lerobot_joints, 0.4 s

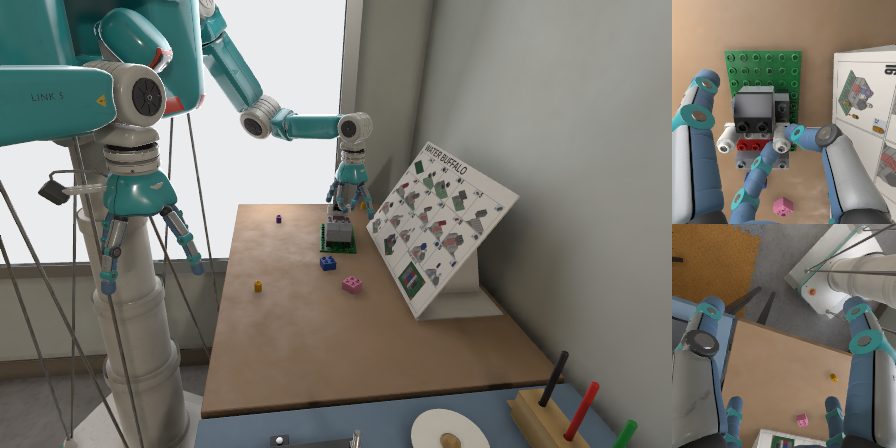R joints 46 53 -71 134 59 -89 -3, 273 -200 203, 0 1 -100, 0 100 1, 126, tips 0 -73 123, 72 0 123, 0 72 123, -72 0 123. L joints 17 27 -12 88 30 -97 -103, 425 349 93, 0 -1 -100, 46 89 0, 10, tips 0 10 122, 76 0 122, 0 -13 123, -75 0 122. Torso joints 616. Base. Camera 624 -567 478, -22 88 -42, 96 27 6
{"right_j1.pos": 45.9, "right_j2.pos": 53.4, "right_j3.pos": -70.9, "right_j4.pos": 134.2, "right_j5.pos": 58.6, "right_j6.pos": -88.7, "right_j7.pos": -2.6, "right_grip.pos": 100, "right_thumb_x.pos": 0.0, "right_thumb_y.pos": -72.6, "right_thumb_z.pos": 123.2, "right_index_x.pos": 72.4, "right_index_y.pos": 0.0, "right_index_z.pos": 123.3, "right_middle_x.pos": 0.0, "right_middle_y.pos": 72.4, "right_middle_z.pos": 123.3, "right_ring_x.pos": -72.4, "right_ring_y.pos": 0.0, "right_ring_z.pos": 123.3, "left_j1.pos": 16.5, "left_j2.pos": 26.8, "left_j3.pos": -12.3, "left_j4.pos": 87.7, "left_j5.pos": 30.1, "left_j6.pos": -97.4, "left_j7.pos": -102.5, "left_grip.pos": 8, "left_thumb_x.pos": 0.0, "left_thumb_y.pos": 10.4, "left_thumb_z.pos": 122.4, "left_index_x.pos": 75.7, "left_index_y.pos": 0.0, "left_index_z.pos": 121.6, "left_middle_x.pos": 0.0, "left_middle_y.pos": -13.2, "left_middle_z.pos": 122.6, "left_ring_x.pos": -74.8, "left_ring_y.pos": 0.0, "left_ring_z.pos": 121.5, "t1.pos": 616.2, "forward.pos": 0.0, "left.pos": 0.0, "turn_left.pos": 0.0}

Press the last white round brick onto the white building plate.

{"right_j1.pos": 45.9, "right_j2.pos": 53.4, "right_j3.pos": -70.9, "right_j4.pos": 134.2, "right_j5.pos": 58.6, "right_j6.pos": -88.7, "right_j7.pos": -2.6, "right_grip.pos": 100, "right_thumb_x.pos": 0.0, "right_thumb_y.pos": -72.5, "right_thumb_z.pos": 123.2, "right_index_x.pos": 72.3, "right_index_y.pos": 0.0, "right_index_z.pos": 123.3, "right_middle_x.pos": 0.0, "right_middle_y.pos": 72.3, "right_middle_z.pos": 123.3, "right_ring_x.pos": -72.3, "right_ring_y.pos": 0.0, "right_ring_z.pos": 123.3, "left_j1.pos": 16.5, "left_j2.pos": 26.8, "left_j3.pos": -12.4, "left_j4.pos": 87.6, "left_j5.pos": 30.1, "left_j6.pos": -97.3, "left_j7.pos": -102.5, "left_grip.pos": 20, "left_thumb_x.pos": 0.0, "left_thumb_y.pos": 20.8, "left_thumb_z.pos": 122.6, "left_index_x.pos": 81.7, "left_index_y.pos": 0.0, "left_index_z.pos": 118.6, "left_middle_x.pos": 0.0, "left_middle_y.pos": -22.0, "left_middle_z.pos": 122.9, "left_ring_x.pos": -80.8, "left_ring_y.pos": 0.0, "left_ring_z.pos": 118.5, "t1.pos": 616.1, "forward.pos": -0.1, "left.pos": 0.0, "turn_left.pos": 0.0}
